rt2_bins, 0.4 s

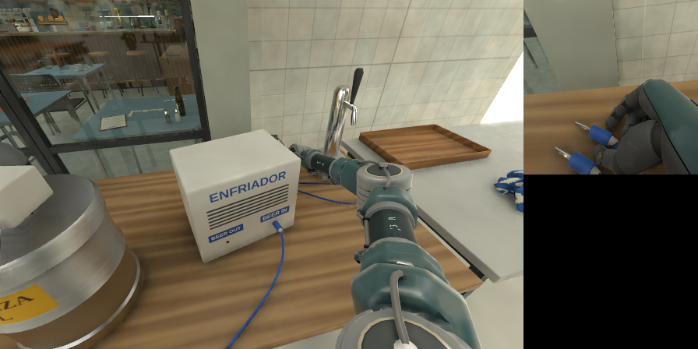R 654 -583 13, 51 43 -74, 65 -76 1, 13, tips 16 27 124, 15 67 125, 6 43 74, -10 40 66, -21 39 60. Base. Head -44 36. Camera 114 -66 525, 58 -56 -59, -70 -72 0

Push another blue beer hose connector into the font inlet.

0 128 128 129 128 128 128 238 128 132 128 128 123 128 128 128 128 128 128 128 128 128 128 128 128 128 128 128
